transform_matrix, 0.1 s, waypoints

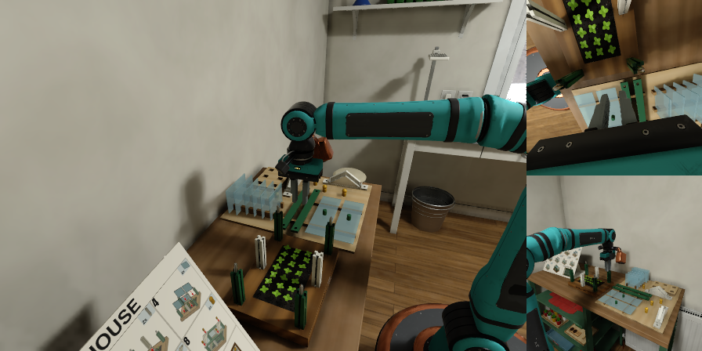R 577 7 167, -1 1 -100, 100 -9 -1, 18. Camera 424 697 620, 31 -83 -47, -94 -33 -4
matrix: 0.090 0.996 -0.011 0.577 0.996 -0.090 0.007 0.007 0.006 -0.011 -1.000 0.167; gripper: 0.018

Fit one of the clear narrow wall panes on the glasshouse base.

matrix: 0.100 0.995 0.002 0.635 0.995 -0.100 0.004 -0.065 0.004 0.002 -1.000 0.165
